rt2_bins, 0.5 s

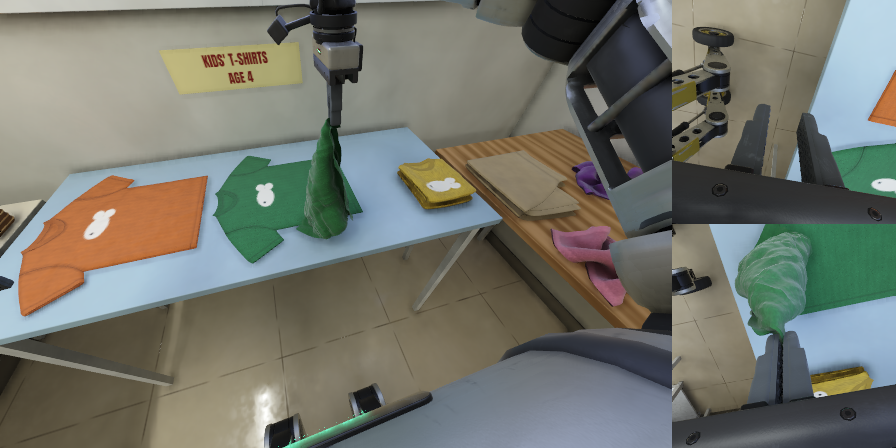R 543 -153 308, 0 -1 -100, 100 -1 0, 2. L 347 349 242, 0 -8 -100, 100 -3 0, 25. Base. Head -17 49. Camera 115 -23 502, 63 -19 -75, -30 -96 0

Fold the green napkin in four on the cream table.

0 128 138 182 128 128 128 255 128 128 128 128 128 128 198 128 128 128 128 128
